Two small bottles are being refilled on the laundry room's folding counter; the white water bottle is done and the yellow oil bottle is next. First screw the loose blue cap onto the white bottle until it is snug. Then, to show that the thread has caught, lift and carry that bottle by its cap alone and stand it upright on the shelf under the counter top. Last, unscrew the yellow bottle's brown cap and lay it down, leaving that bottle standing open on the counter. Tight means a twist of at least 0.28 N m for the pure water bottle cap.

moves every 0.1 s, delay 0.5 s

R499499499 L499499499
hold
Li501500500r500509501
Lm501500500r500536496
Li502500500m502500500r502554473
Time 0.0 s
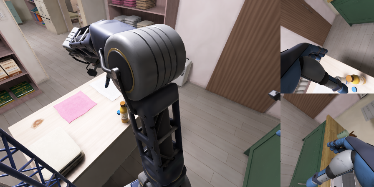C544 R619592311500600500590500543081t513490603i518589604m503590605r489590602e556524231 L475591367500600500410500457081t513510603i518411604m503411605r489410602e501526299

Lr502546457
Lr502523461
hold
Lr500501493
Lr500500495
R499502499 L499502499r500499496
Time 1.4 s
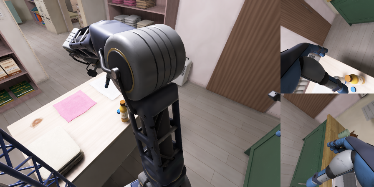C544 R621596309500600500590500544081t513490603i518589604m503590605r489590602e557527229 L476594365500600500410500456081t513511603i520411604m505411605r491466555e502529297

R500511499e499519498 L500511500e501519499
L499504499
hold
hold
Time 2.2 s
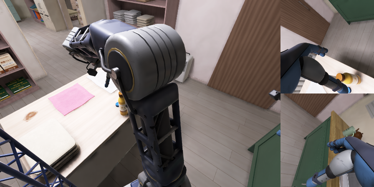C543 R620595310500600500590500544081t513490603i518589604m503590605r489590602e557527230 L475594366500600500410500456081t513511603i520411604m505411605r491466555e502529298

R476507518506491506500 L495503501500497500500t500492501
R467510526508488510500 L493505502499496499500t500495500i500505500m500505500
R462512531509486512500 L493507502499496499500t500494501i500504501m500503500
R460512532510485513500 L492507503499496499500t500499500i500501500m500501500
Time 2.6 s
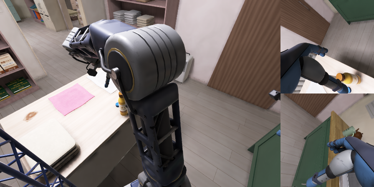C543 R620595310500600500590500544081t513490603i518589604m503590605r489590602e557527230 L475594366500600500410500456081t513511603i520411604m505411605r491466555e502529298

R459513532509486513500 L492507503499496499500i500501500
R460514533508487513500 L492507503499495500500
R459513533508488514500 L493507504499495500500t500501500
R459513532508489514500 L493508504499495499500
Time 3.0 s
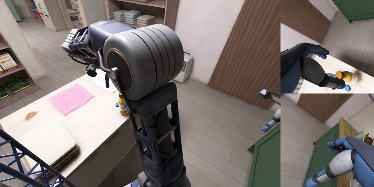C543 R610598319490599507583504555081t513490603i518589604m503590605r489590602e558527230 L474595367500600499412500453067t513501605i520420605m505422605r491466555e501530299

R459514533508489514500 L492509504499495499500
R459515533507490514500 L493509504499495499500
R459515532506491514500 L493509504499495499500
R459514532506492514500 L493511505499494499500
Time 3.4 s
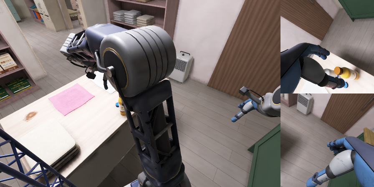C543 R592604334468594516568511572081t513490603i518589604m503590605r489590602e562529236 L471599368501600497415500447064t513499605i520422606m505423605r491466555e499531301

R458515531506494514500 L493511506499494499500
R457516531507495514500 L494511506499494499500
R457516531507496514500 L494513506499494499500
R458517530507497514500 L494514507499493499500
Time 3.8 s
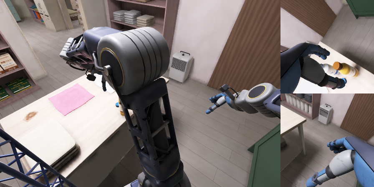C543 R573611348446582518552515584081t513490603i518589604m503590605r489590602e573534245 L468603370503600496419500441064t513499605i520422606m505423605r491466555e497532304

R457517529508498514500 L494515508499493499500
R457518528508500514500 L495516508499493499500
R456518527509502513500 L495518509499492499500
R455519527510503513500 L495520511499492498500
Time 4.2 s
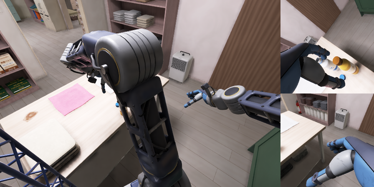C543 R554617363428567519540517590081t513490603i518589604m503590605r489590602e586546258 L465608373505600494425500434064t513499605i520422606m505423605r491466555e495534307

R455519527511504513500 L496522512499491498500
R455519526511504512500 L496525513499490498500
R455518525510503512500 L498528515499489498500
R454518525509503511500 L499533519499488498500
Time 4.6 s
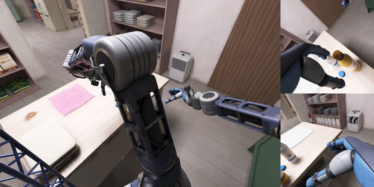C543 R535625376415548523533515593081t513490603i518589604m503590605r489590602e597568273 L463615377507599493433500426064t513499605i520422606m505423605r491466555e492536311

R456518524509503510500 L501537521499487497500
R462515520507502508500 L503539522499487497500
R470512515504501505500 L504537521499488497500
R479506509502501503500 L504530517499490498500
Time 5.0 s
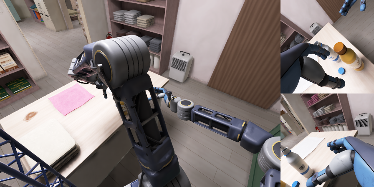C543 R515633389410527533536507593081t513490603i518589604m503590605r489590602e598603288 L461625382511599492444500417064t513499605i520422606m505423605r491466555e489540317

R487503505 L503521511500493499500
R495500502501500500500 L502510505
R498499499
L500498499500500500500
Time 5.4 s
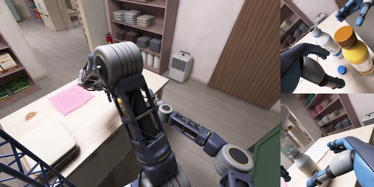C543 R496640400408509538539501592081t513490603i518589604m503590605r489590602e582633296 L462642392517598493460500408064t513499605i520422606m505423605r491466555e486547326

hold
hold
L499499499
hold
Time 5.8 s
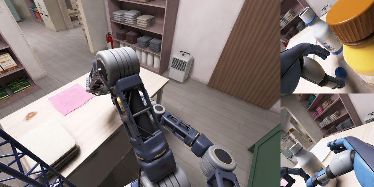C543 R490642403408507539539500592081t513490603i518589604m503590605r489590602e574638298 L464652398520598494471500404064t513499605i520422606m505423605r491466555e484553332

R499498498
R499497497
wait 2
L499508500t500499500i500501500m500502500
L499518501t500489500i500511500m500512500
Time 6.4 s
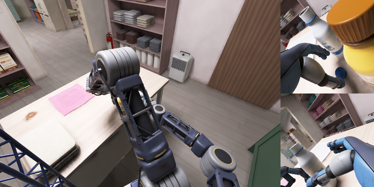C543 R490642403408507539539500592081t513490603i518589604m503590605r489590602e574639298 L464652398520598494471500404064t513499605i520423606m505423605r491466555e484553332

L499523502
L499523502t500490500i500510500m500512500
L499521500t500491500i500511500m500512500
L500517499t500490500i500512500m500512500
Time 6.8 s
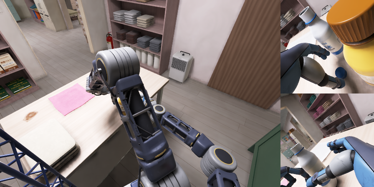C543 R490641403408507539539500592081t513490603i518589604m503590605r489590602e574638298 L464652398520598494471500404064t513499605i520422606m505423605r491466555e484553332

L500509499t500490500i500513500m500512500
Lt500489500i500507500m500506500
L499501498t500499499i500504499m500501499
Lt501489497i499505498m500505498r500500499
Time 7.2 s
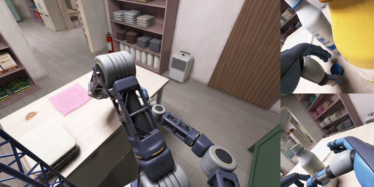C543 R490641403408507539539500592081t513490603i518589604m503590605r489590602e574638298 L463661399520598494470500404044t513490605i520433606m505434605r491466555e481558335

Lt502478493i499511496m499510495r500500497
Lt503470489i498514495m499514494
Lt503472490
Li498514495m500514495r500500498
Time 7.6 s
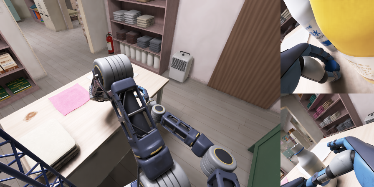C543 R490641403408507539539500592081t513490603i518589604m503590605r489590602e574638298 L464666399520598494470500404025t513482605i520444606m505444606r491466555e479561337

Lt502473490r500500498
Lr500500498
L499498498
R500500500 L498487499500499500500m499515494r500499498
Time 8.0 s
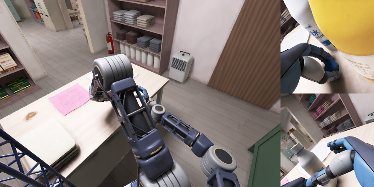C543 R490641403408507539539500592081t513490603i518589604m503590605r489590602e574638298 L464666399520598494470500404023t513480604i520446605m505445604r491466553e479561337

R500500501 L496474500500498500500
R499500501 L495460501500496500500
R500500501500500501500 L495451502500492501500t503473490r500499498
R500501502 L497447503501486502500
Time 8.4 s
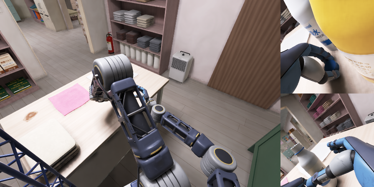C543 R490641403408507539539500592081t513490603i518589604m503590605r489590602e574638298 L463666399520598494471500404022t513480604i521446605m506444605r491466551e479561337

R499501502 L500448504501480503500
R495501503 L503449505500472504500
R491502504 L506452505499467504500
R488502504 L509461505499467504500
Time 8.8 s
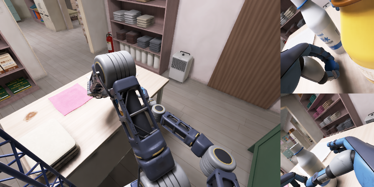C543 R490642403408507539539500592081t513490603i518589604m503590605r489590602e573638298 L462656400520598495474500403022t513480604i521446605m506444605r491465549e482555333

R488501504 L510470506499469504500
R488501504 L510478506498472503500
R489501504 L511483506498473503500
R488501504 L514488506498471503500
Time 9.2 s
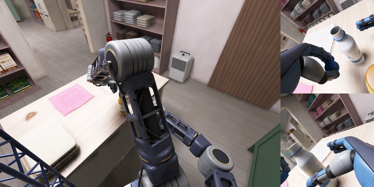C543 R489643405408506539539500592081t513490603i518589604m503590605r489590602e571640298 L462633402516599501504500400022t513480604i521446605m506444605r491464547e496542324

R487502504 L516492506497469503500e568529526
R486502504 L517495507497469503500e566541530
R484502505 L517499508497470503500t504473490
R482502506 L514506506498474502500
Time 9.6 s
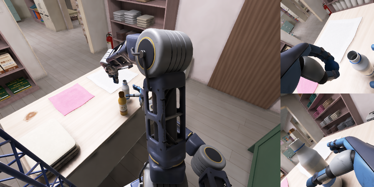C543 R484644407408506539539500592081t513490603i518589604m503590605r489590602e565640300 L466620405509600504549499413022t513480604i521446605m506444605r491464547e515537321

R482502507 L509512503498482501500
R486502505 L504512501499491500500
L501507500500497500500
hold
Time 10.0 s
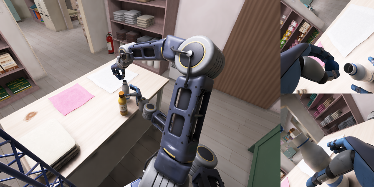C543 R479645409408506539539500592081t513490603i518589604m503590605r489590602e558641301 L472616408503600502582499443022t513480604i521446605m506444605r491464547e542549331

hold
L500499498
L499499498503500499500
L499499497508500497500
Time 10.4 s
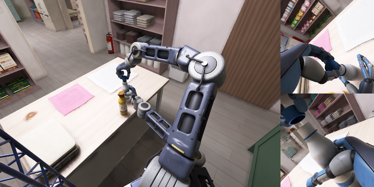C543 R472647412408506539539500592081t513490603i518589604m503590605r489590602e547641301 L477620410500600500595500468022t515480604i521446605m506445605r491464547e553562339

L499500495512500496500
L498500495513500496500
L498499496510500496500
L499499497505500498500
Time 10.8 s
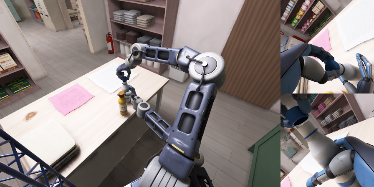C543 R471647412408506539539500592081t513490603i518589604m503590605r489590602e547641301 L477621410500600501595500468022t515480604i521446605m506445605r491464547e554563339

hold
hold
hold
hold
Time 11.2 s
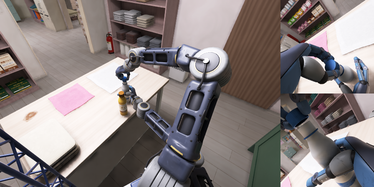C543 R471647412408506539539500592081t513490603i518589604m503590605r489590602e547641301 L476621409506598517595500468022t515480604i521446605m506445605r491464547e552557334

hold
L499498499
hold
L499498498
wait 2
L500499499
L500501500
